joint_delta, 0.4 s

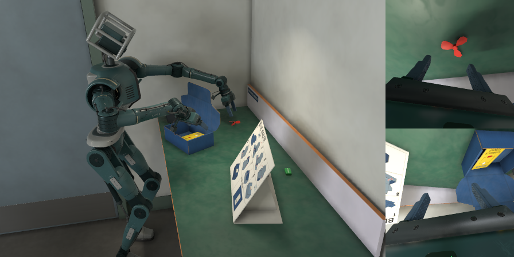R joints 92 70 -94 110 106 -46 -25, 496 -212 227, 38 59 -71, -85 53 -1, 93. L joints 79 37 -91 56 85 -59 5, 658 308 81, 33 -8 -94, 25 97 0, 80. Torso joints 409. Base. Camera 696 -1784 944, -13 90 -42, 99 12 -6

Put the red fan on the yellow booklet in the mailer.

L461475497465475537547500 B500500500
